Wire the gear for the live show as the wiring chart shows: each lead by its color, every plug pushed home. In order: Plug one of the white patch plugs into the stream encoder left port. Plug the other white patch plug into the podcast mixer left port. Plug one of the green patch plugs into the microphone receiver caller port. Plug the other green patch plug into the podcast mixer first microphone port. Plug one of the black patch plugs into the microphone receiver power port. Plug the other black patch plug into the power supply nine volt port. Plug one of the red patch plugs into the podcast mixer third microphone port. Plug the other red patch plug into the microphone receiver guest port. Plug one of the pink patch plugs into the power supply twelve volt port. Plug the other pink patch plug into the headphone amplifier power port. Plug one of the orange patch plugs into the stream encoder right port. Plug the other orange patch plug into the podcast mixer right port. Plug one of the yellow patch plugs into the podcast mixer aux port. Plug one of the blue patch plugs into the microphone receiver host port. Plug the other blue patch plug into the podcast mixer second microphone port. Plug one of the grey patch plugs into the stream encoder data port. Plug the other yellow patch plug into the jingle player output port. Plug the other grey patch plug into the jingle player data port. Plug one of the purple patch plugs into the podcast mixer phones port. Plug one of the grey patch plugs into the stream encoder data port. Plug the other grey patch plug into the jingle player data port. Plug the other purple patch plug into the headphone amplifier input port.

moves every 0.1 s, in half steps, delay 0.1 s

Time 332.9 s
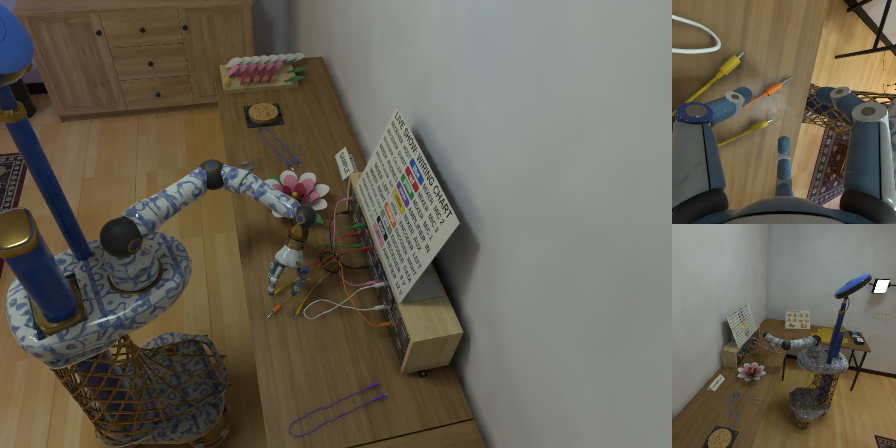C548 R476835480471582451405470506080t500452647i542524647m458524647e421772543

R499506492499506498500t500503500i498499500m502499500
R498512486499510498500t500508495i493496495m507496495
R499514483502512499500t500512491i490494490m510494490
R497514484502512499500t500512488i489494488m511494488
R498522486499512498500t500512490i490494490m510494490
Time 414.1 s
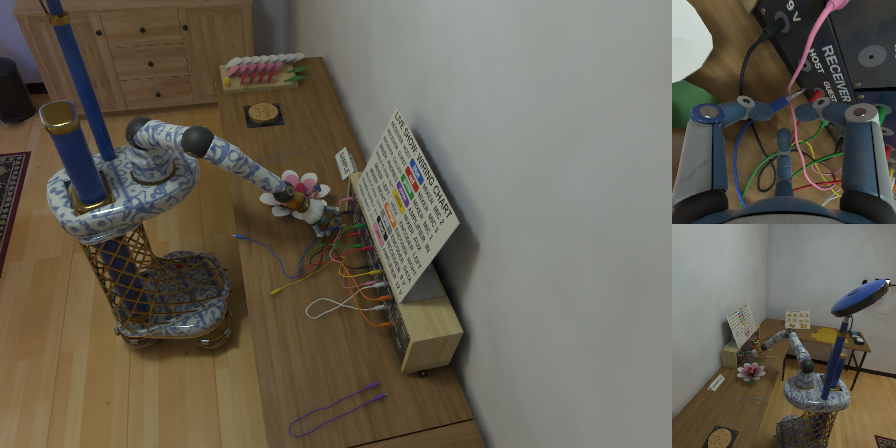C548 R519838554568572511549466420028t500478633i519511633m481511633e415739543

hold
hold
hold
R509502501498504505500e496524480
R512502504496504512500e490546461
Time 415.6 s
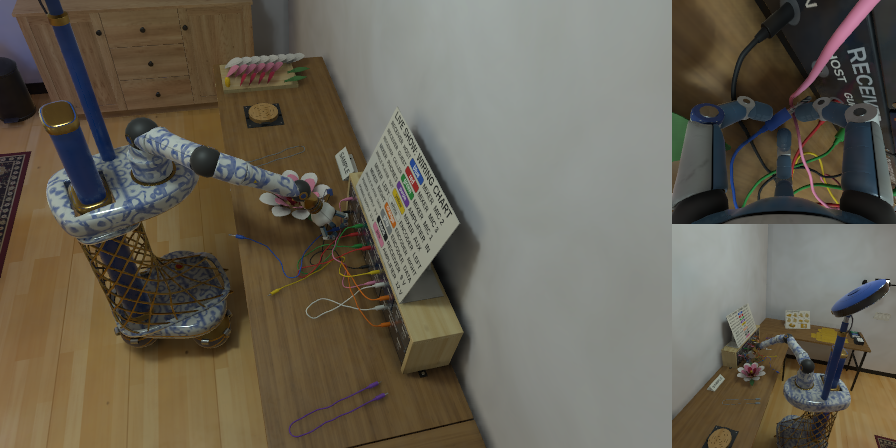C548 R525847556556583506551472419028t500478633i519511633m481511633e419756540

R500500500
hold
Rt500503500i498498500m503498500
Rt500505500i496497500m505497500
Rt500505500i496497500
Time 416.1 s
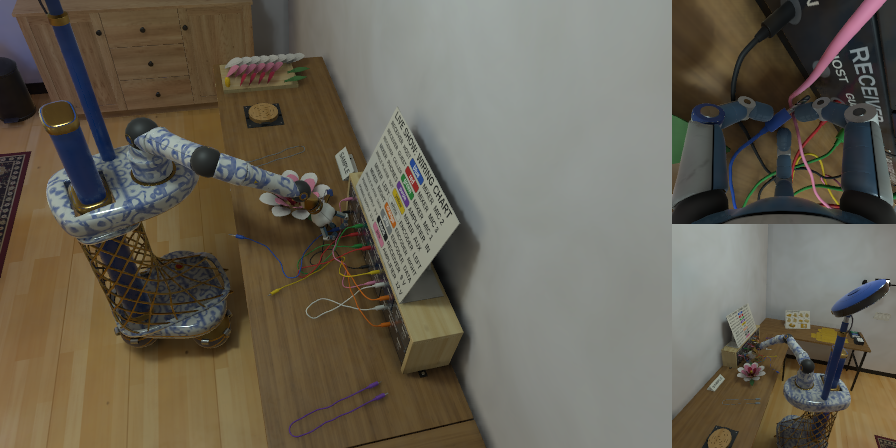C548 R525847556556582506551472419023t500480633i517510633m484509633e419756540

Rt500504500i496498500m505497500
Rt500504500i496498500m505497500
Rt500504500i496498500m505497500
Rt500499499i496498500m500500499
Ri496498500
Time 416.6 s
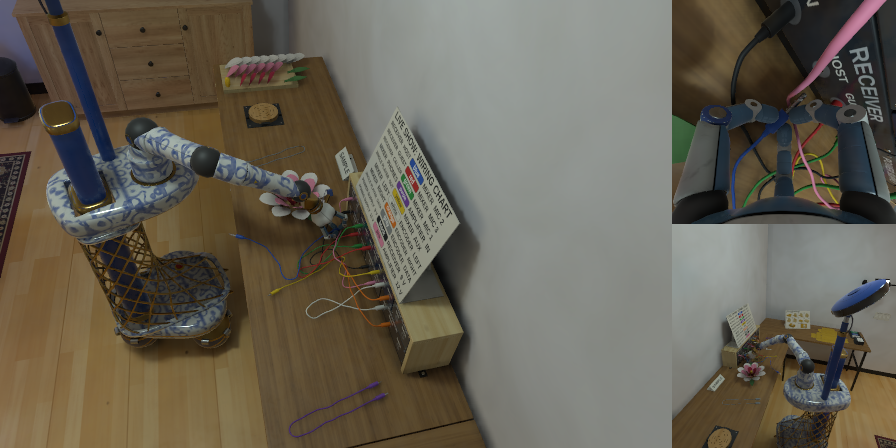C548 R525847556556582506551471419013t500484633i511507633m488507634e419756540

Rt500502499i499500500m503498498
Rt500505498i498499498m506496497
Rt500507497i496497496m508495495
Rm508494494
Ri497498499m505494496
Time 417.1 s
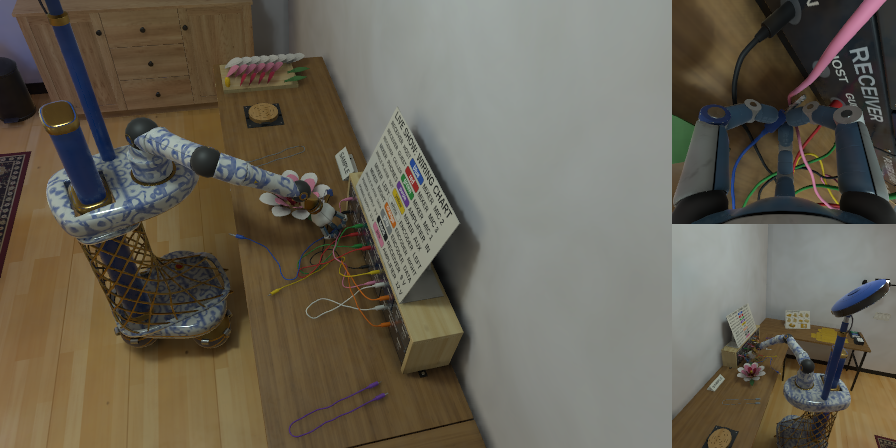C548 R525847556556582506551471419010t500484633i510506631m490509633e419756540

hold
Ri497499499m504493496
hold
hold
Rm505492495
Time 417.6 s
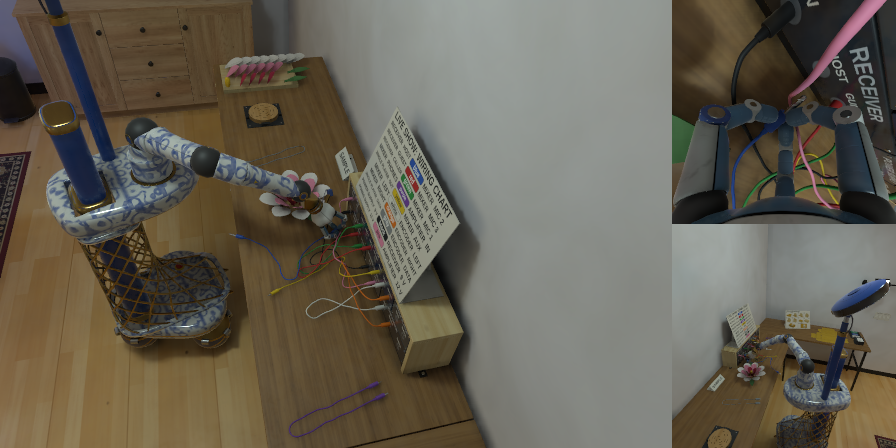C548 R525847556556582506551472419010t500484634i509506631m490508633e419756540

Rt500507496
hold
hold
hold
R500498500
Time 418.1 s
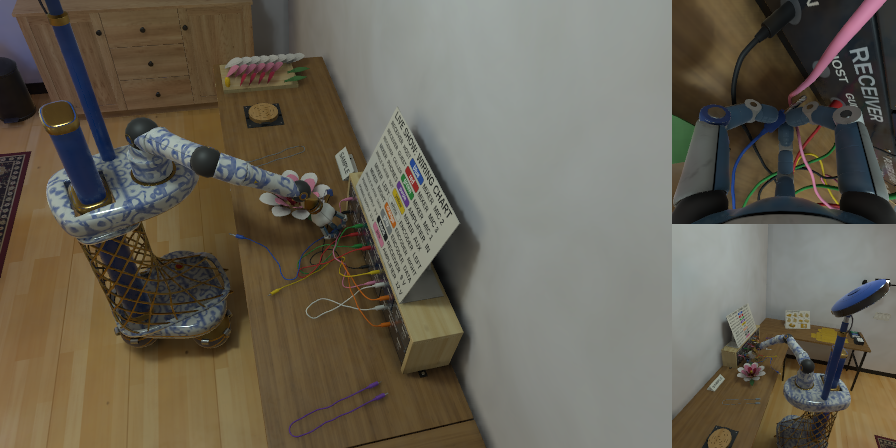C548 R525847556556582506551471419010t500484634i509506631m490508633e419756540

R498490496
R497480493
R495476489501500502500t500507495i498499500m504491495
R495474489
R491472489i499500500
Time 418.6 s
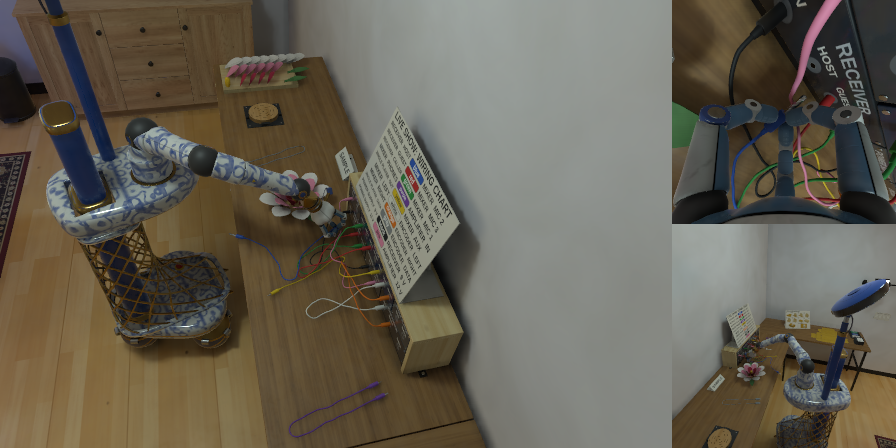C548 R524842554556583507551472419010t500484634i509506632m490508633e417754538

R482474488500498500500
R465482484
R451492486500496500500
R442498485500494500500
R438502487500494500500
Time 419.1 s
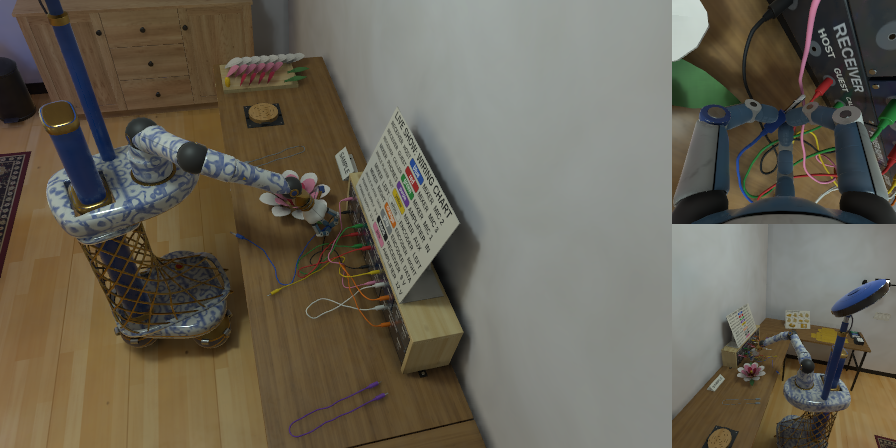C548 R512839550556583508554471421010t500484634i509506632m490508633e409747533

R438502487501494502500t500508494i498499499m505490494
R438502487m506489493
R447502488500496500500
R458502492500496500500i499499499m504490494
R477502497t500507495m504491495
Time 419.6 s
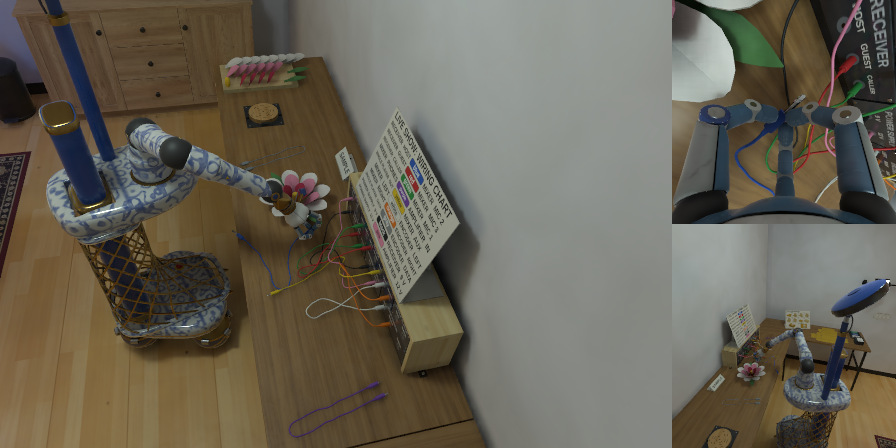C548 R499839547556583510556471422010t500484634i509506632m490508633e400739529

hold
R501500502
hold
R498502501
R493514499
R488528496
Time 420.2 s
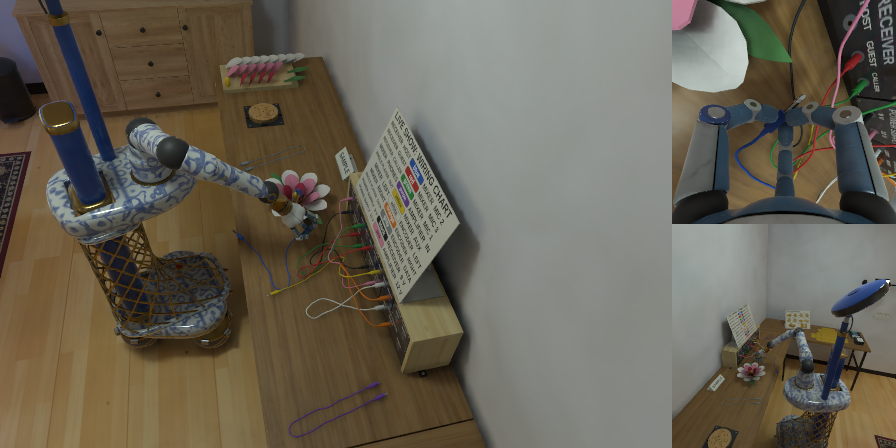C548 R498840547555583510557472423010t500484634i509506632m490508633e400739529

R483536496e501516493
R483538496502498499500e496524486
R486538497e497530484
R493532499500500500500e497532484
R497528499e498532486
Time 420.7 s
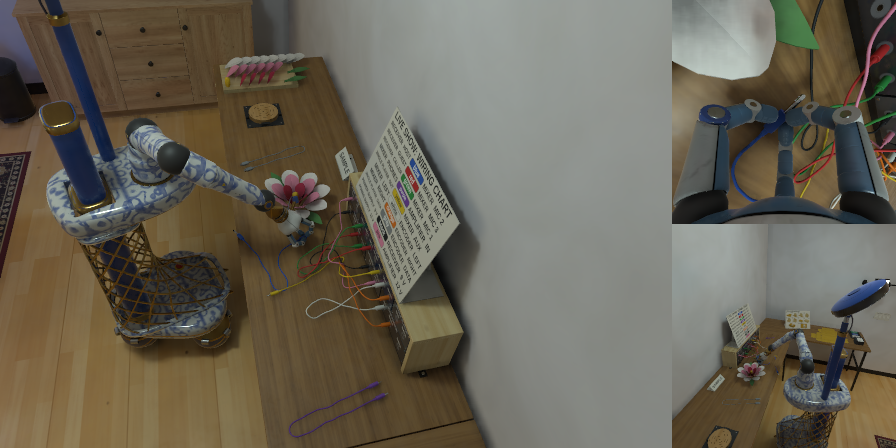C548 R495849547555583511557472423010t500484634i509506632m490508633e399746525

R499522498e497526488
R500512500
hold
hold
hold
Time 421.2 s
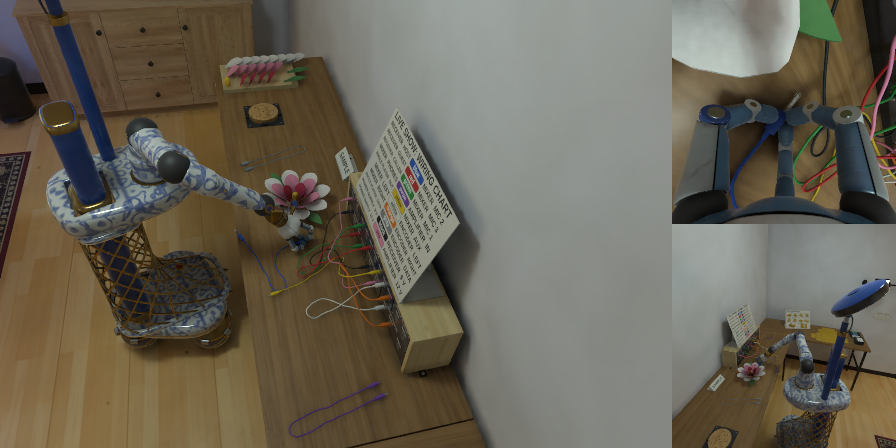C548 R494853546555583511557472423011t500484633i510506632m490508633e399749524

Rt500503498i499500500m502496498
Rt500500499i500500501m501500500
Rt500499500i501501500m499500500
Rt500498500i502501500m498501500
Rt500497500i503502499m497501500
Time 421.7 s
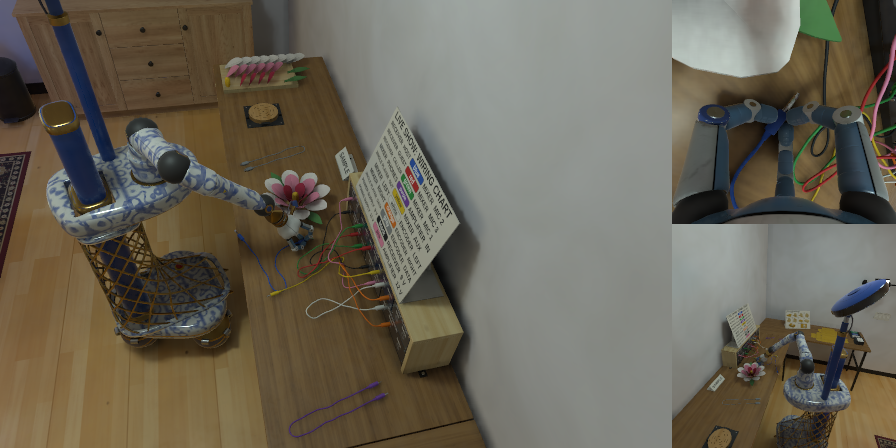C548 R494853546555583511557472423013t500483633i511507632m489509633e399749524

Rt500497500i503502500m497502500
Rt500493500i509505500m491504500
Rt500490500i512506501m488505500
Rt500492500
Rt500496499i506503500
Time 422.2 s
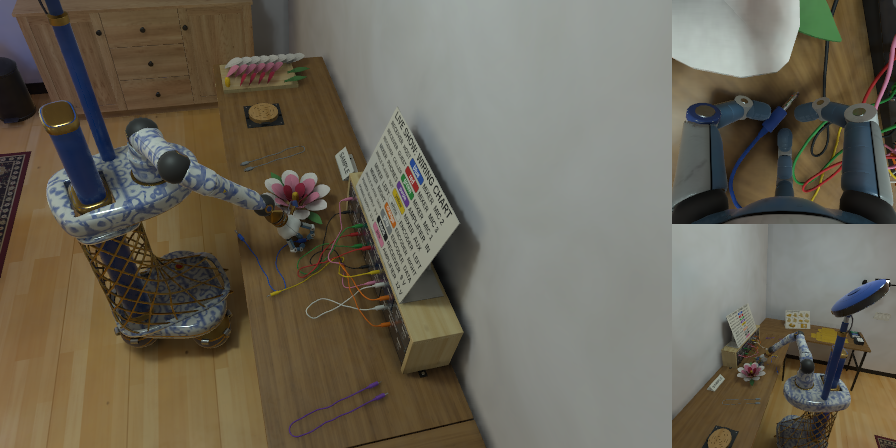C548 R494853546555583511557472423036t500473633i522512633m478513633e399749524

Rt500499500m498501499
Rt500495501i500500499m500499499
Rt500498501i496498498m503498498
Rt500501500i500501500m499500500
Ri501501501
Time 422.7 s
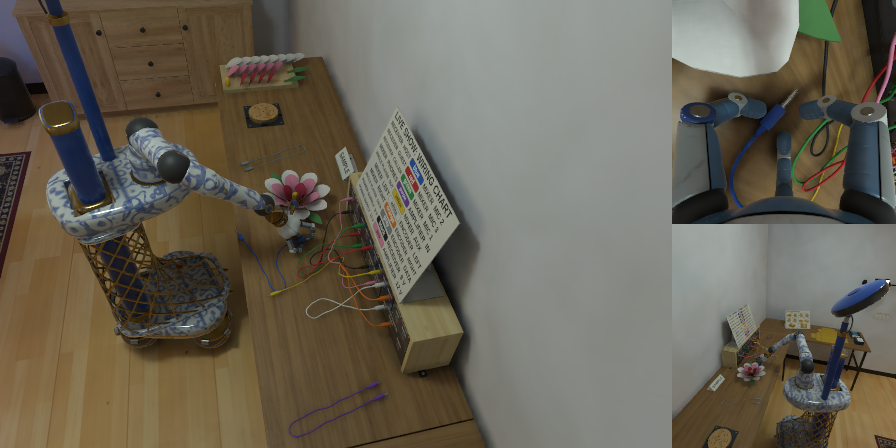C548 R494853546555583511557472423037t500471633i522513631m478513632e399749524

hold
Rt500501500
R502498499
R502496499
R502494499
R500486500
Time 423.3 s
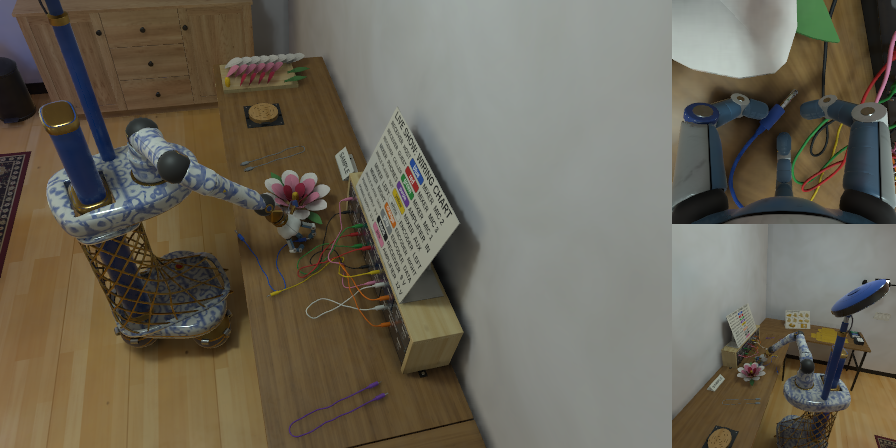C548 R495852546555583511557472423039t500472633i524514633m476514632e399749524

R498474501
R491466499
R481466497
R469472493
R460482493e460486482
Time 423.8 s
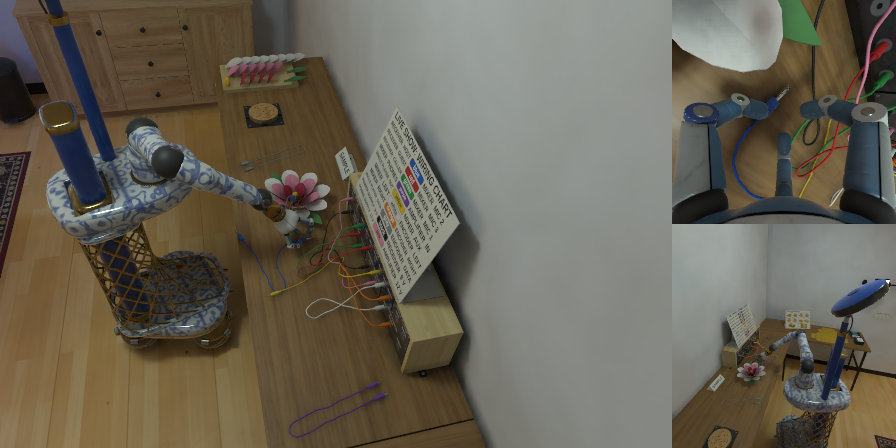C548 R491845546555583511557472423039t500472633i524514633m476514632e394743524

R458490492500500500500e456496477
R465492493
R475496497
R488498498500500500500
R497500499
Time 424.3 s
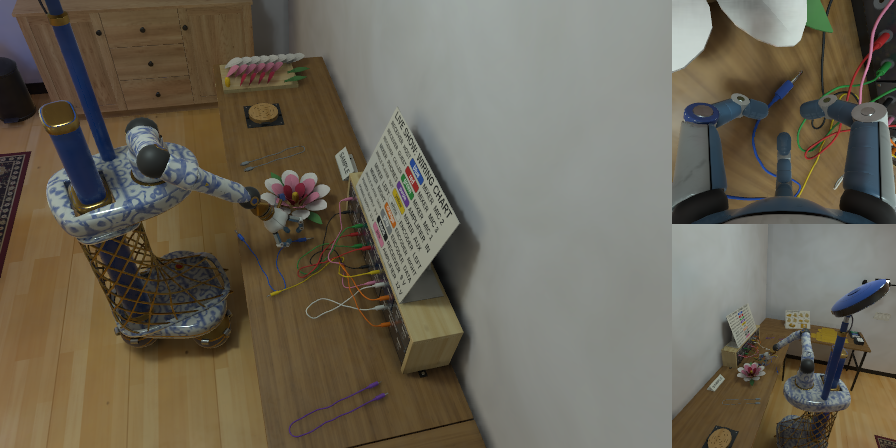C548 R483843544556582511557472423039t500472633i524514633m476514632e387741520

hold
hold
R505504502500496500500t500505500i496497500m504498500
R513508505500494500500
R516512506500494500500i496498500m504498500
R514512507500494500500t500500499i498499499m502499499
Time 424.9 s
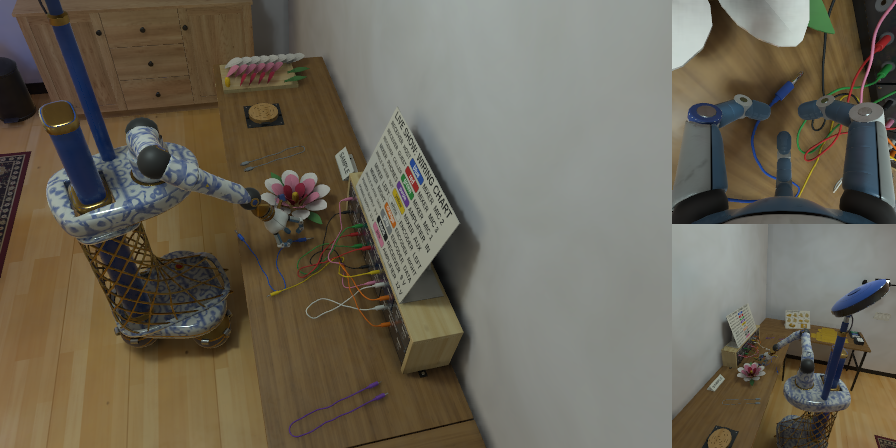C548 R485844545555582512559472424031t500477633i521512633m479512632e389743520

R513508505500494500500t500502498i495498497m504497498
R513504505500494500500t500498500i499500500m500499500
R510504504500494500500t500501500i497498499m502499499
R510506502500496500500t500501501i502501501m500501501
R508506503500496500500t500501500i499499500m502499500
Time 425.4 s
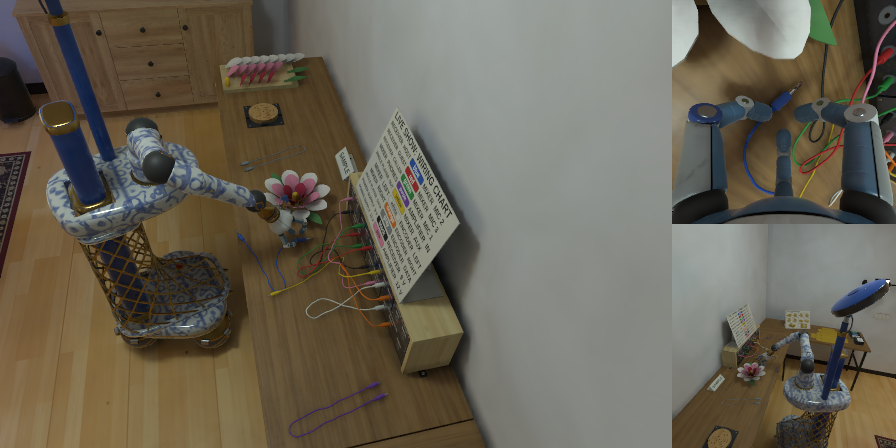C548 R488846546554583515563472428027t500477632i517510632m481511631e390747519

R508508503i502501501m499500501
R505512502500498500500t500500501
R503514501
R500514500
R500512500
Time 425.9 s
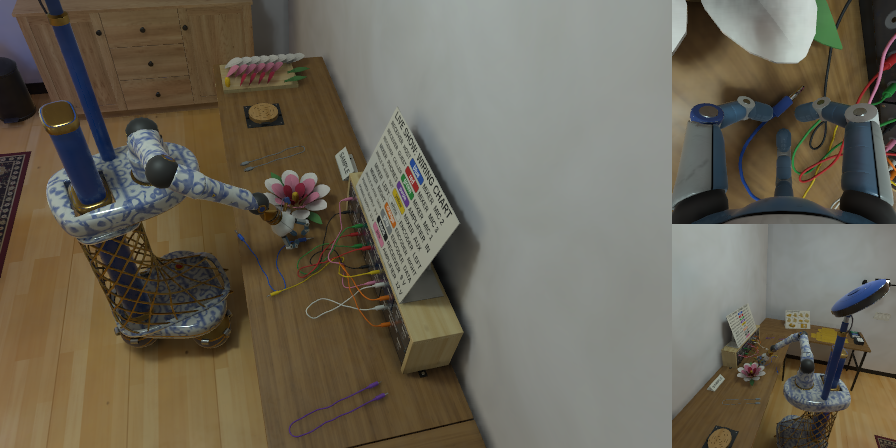C548 R489850547554583516564472429028t500478633i519511632m481511632e392750519

R500514500
R499514498
hold
hold
hold
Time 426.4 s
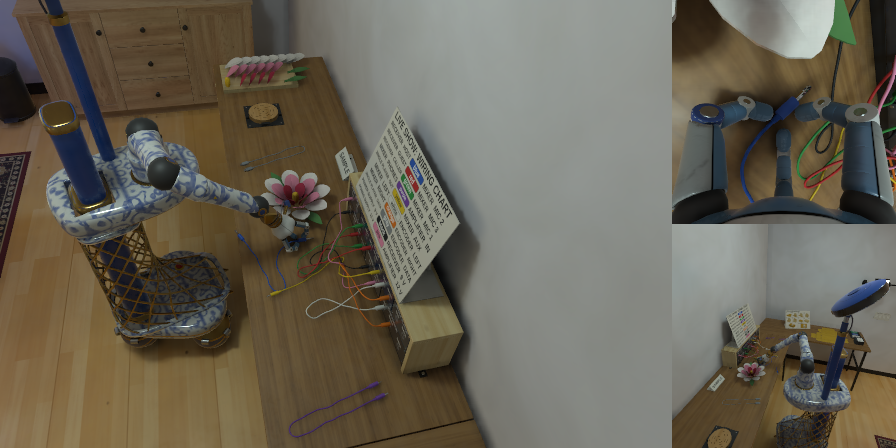C548 R489852547554583516564472429028t500478633i519511632m481511632e393752519

R501502502
R500506500
R500508500
R500508500
R501510502
R500500500
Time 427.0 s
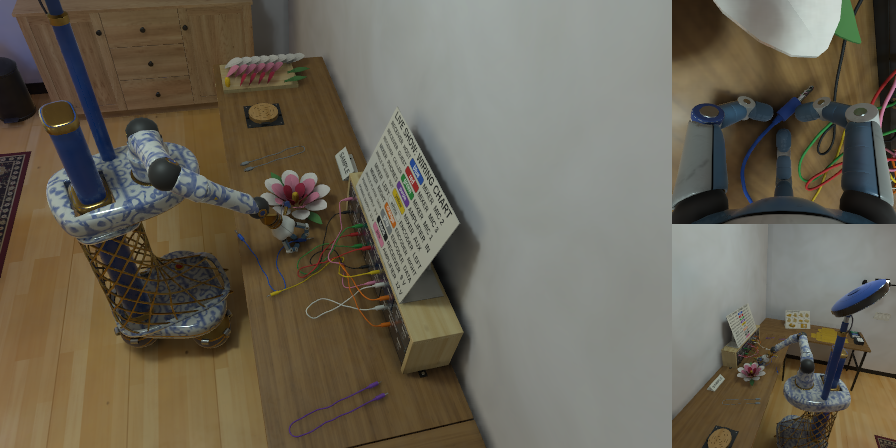C548 R489853547554583516564472429027t500478633i519511632m481511632e393752519

Rt500499500
hold
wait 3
R500502500t500501500i499499500m501500500
R500506500t500505500i496498500m504498500
R500506500
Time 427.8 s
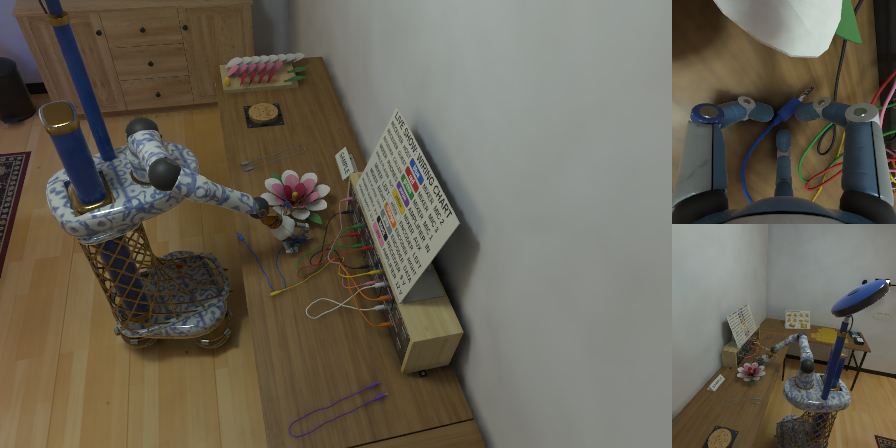C548 R489853547554583516564472429027t500479632i519511632m481511632e393752519

R502508499i496498500m504498500
R502508499t500503500i496498500m504498500
R502508499t500503500i496497500m504497500
R503510497t500503500i496497500
Rt500504500i500501500m503497500
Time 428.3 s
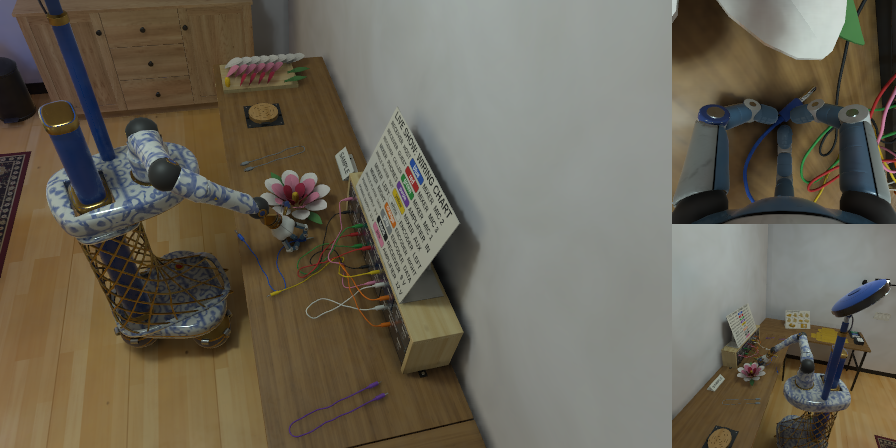C548 R489854547554583516564472429014t500485632i514508632m488508632e393753519

Rt500504501i500501501m504497501
Rt500499501
Rm504497500
Rt500502499i497499499m502498498
R502504499t500504498i495498498m504498496
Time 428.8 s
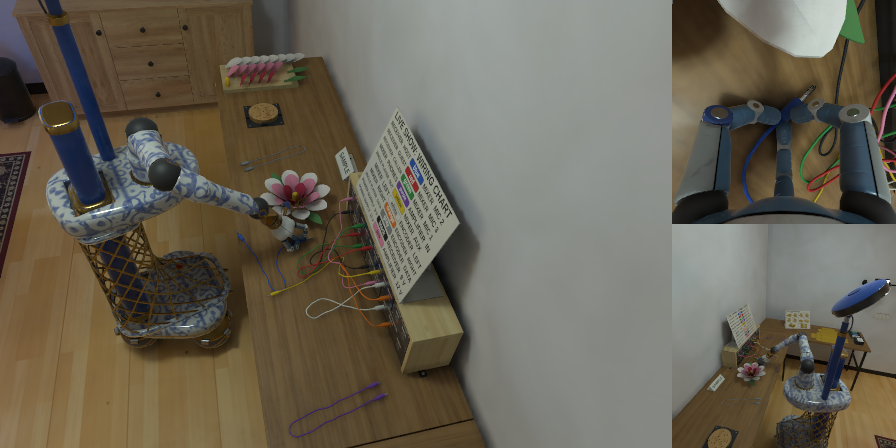C548 R489854547554583516564472429011t500486632i515508632m491505633e393753519

R502500499
R502492499
R500482500
R500474500t500504498m504497497
R500466500i497498498m505496496
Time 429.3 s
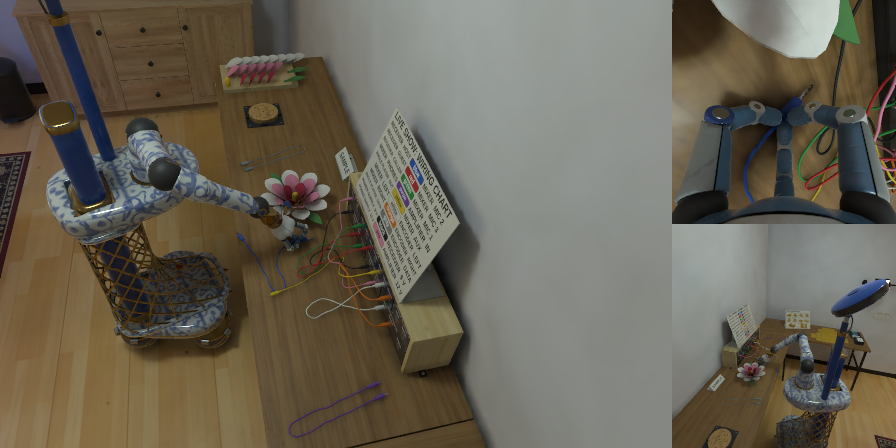C548 R489852547554583516564472429006t500489632i511506631m492506632e392751519

R500458500t500504498i497498498m506496496
R500450500t500505497i496498497m507495495
R500444500i496498498
R500438500t500506497i496498498m508494494
R500438500t500504498i499500501m506495496
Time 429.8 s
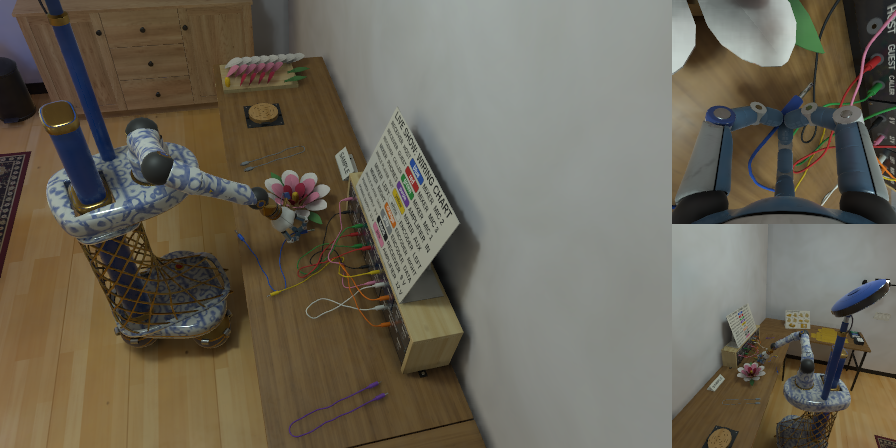C548 R489839547554583516564472429002t500490632i507504628m493506632e387744519

R500446500t500505497i498499499m507494494
R500462500t500506496i497498498m509493493
R500476500t500507496i496498497m510492492
Ri496498498
hold
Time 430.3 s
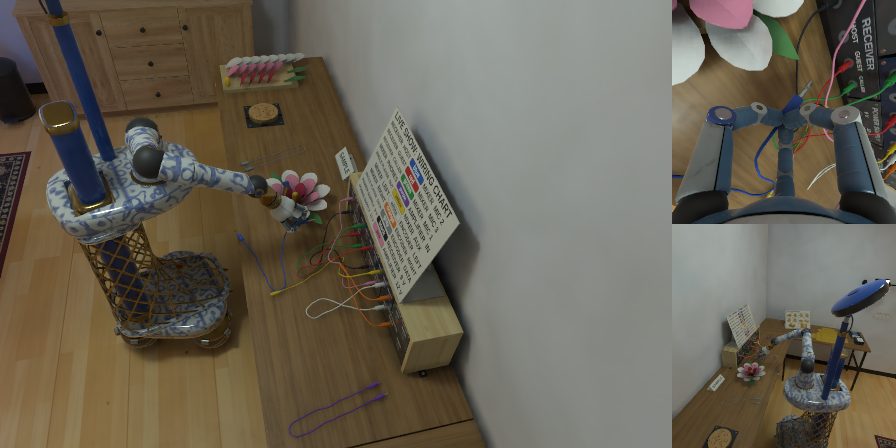C548 R489828546554583516564472429001t500491632i507504629m494507633e384740519

R501500502i496498498
hold
R503498501
R516494508502504495500
R536486518503510492500
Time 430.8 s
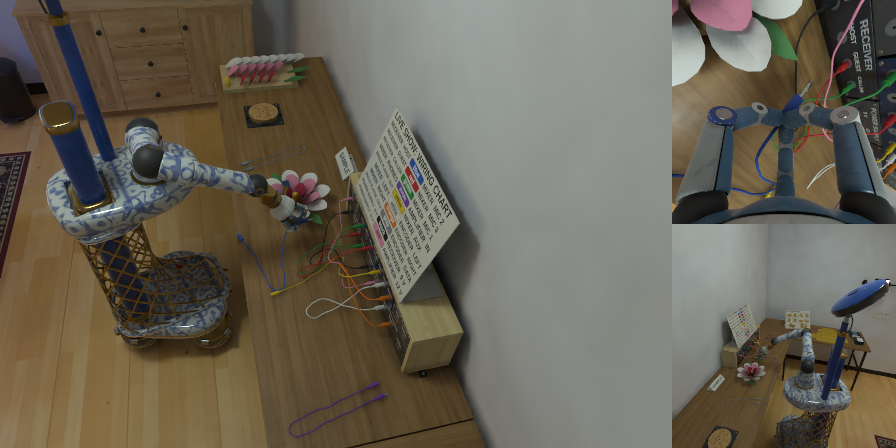C548 R490828547554582516564472428001t500491632i507503629m494507633e385740520

R557480528502514488500
R572476533503516486500
R575484534504516488500t500508495i495498497m511491491
R573494528501512491500t500509494i494497496m512490490
R570506523500506494500t500510493i493496494m513490488
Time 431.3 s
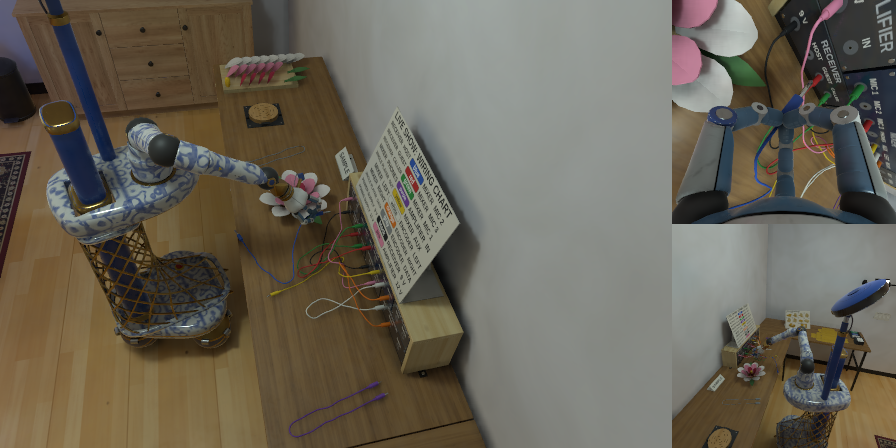C548 R506824554564576511552469420001t500491632i507503629m494507633e399736530

R566514518i492496494m514489487
R553516512499502498500t500510493
R541512509
R524506505
Rt500509494i494497496m512490489
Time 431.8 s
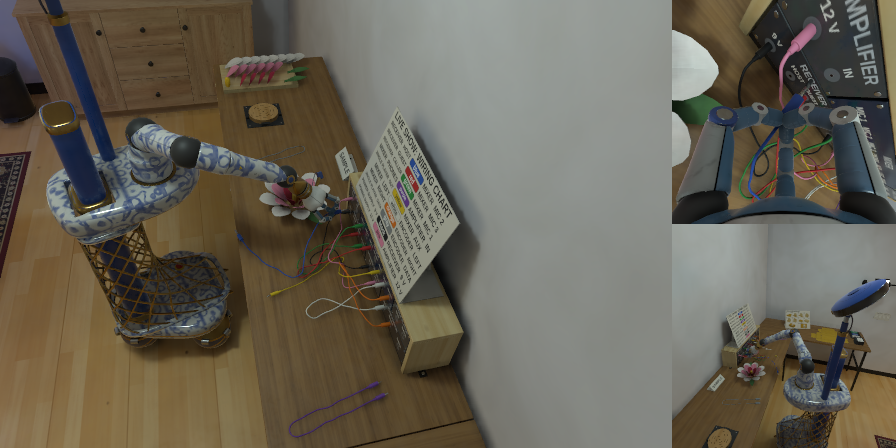C548 R520827558565575510550467420001t500491632i506503629m494507633e409744534

Rt500507495i495498497m510491491
hold
R502502499
R509508501499504503500
R513516501500506504500
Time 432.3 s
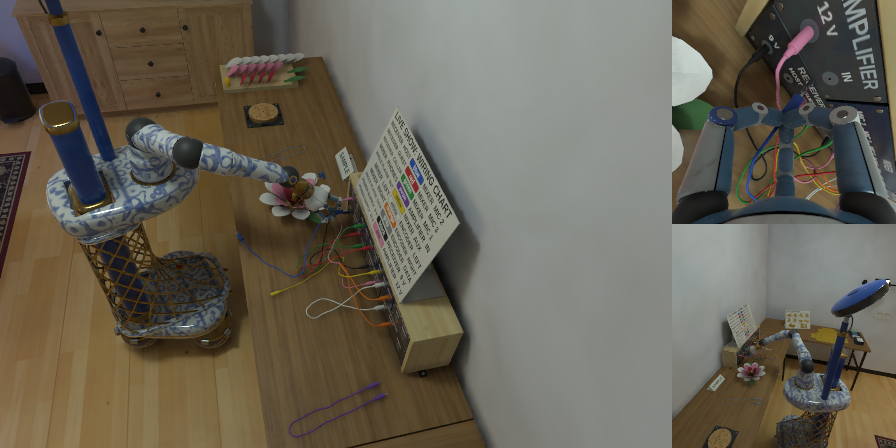C548 R521827558565575509549467419001t500491632i507503629m494507633e410744535

R510526502500504504500
R504532500
R500534500
R501536502
R501536502
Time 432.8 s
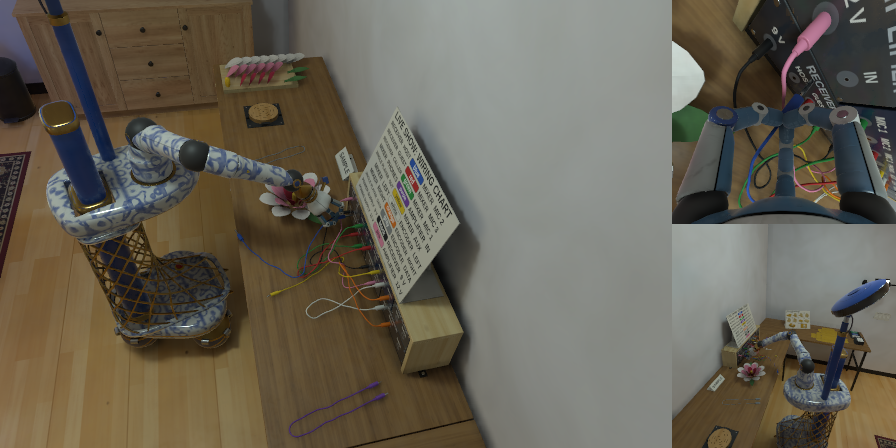C548 R523835558564577508548468418001t500491632i507503629m494507633e414749536

R500536500
R499534498
R500530500
R500518500
hold
